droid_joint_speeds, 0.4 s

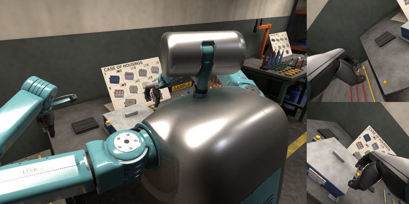R joints 116 34 -91 131 64 -91 94, 454 -85 1030, 8 1 -100, 100 5 8, 48, tips 16 15 124, 21 78 125, 4 79 125. L joints 112 85 -80 130 75 -85 55, 442 369 1052, 0 -1 -100, -98 -20 1, 26, tips 15 -26 124, 21 -67 125, 4 -67 125. Torso joints 249. Base. Camera -226 375 1463, 73 -50 -47, -57 -82 0

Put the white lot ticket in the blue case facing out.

[0.09, 0.80, 0.05, -0.02, 0.24, 0.25, -0.75, 0.48, 0.000, 0.000, 0.000, 0.000, 0.000, 0.000, 0.000, 0.000, 0.000, 0.00, 0.00, 0.00, 0.00, 0.00, 0.00, 0.00, 0.73, 0.000, 0.000, 0.000, 0.000, 0.000, 0.000, 0.000, 0.000, 0.000, 0.000, 0.000, 0.000, 0.000]
